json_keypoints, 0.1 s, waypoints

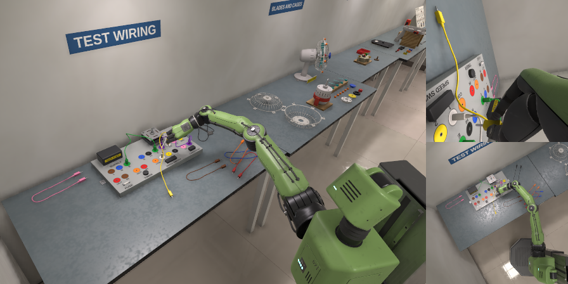R 440 -743 125, 58 -39 -72, 70 69 19, 0, tips 15 35 124, 17 55 125, 6 45 62, -10 43 56. Base. Camera 546 339 957, -23 -76 -61, -97 22 9
{"arm": {"points": [371.2, -696.9, 211.3, 433.1, -750.5, 122.9, 447.3, -736.4, 126.7], "thumb": [14.7, 34.5, 123.6], "index": [17.0, 55.0, 125.2], "middle": [6.5, 44.9, 62.4], "ring": [-9.8, 43.3, 55.7]}, "base": [0.0, 0.0, 0.000]}

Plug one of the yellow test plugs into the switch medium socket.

{"arm": {"points": [374.0, -695.4, 168.6, 431.1, -756.8, 82.0, 445.9, -743.1, 84.5], "thumb": [19.7, 56.0, 115.1], "index": [20.5, 33.5, 114.7], "middle": [6.4, 44.9, 63.1], "ring": [-9.8, 42.6, 56.0]}, "base": [-0.1, 0.0, 0.000]}
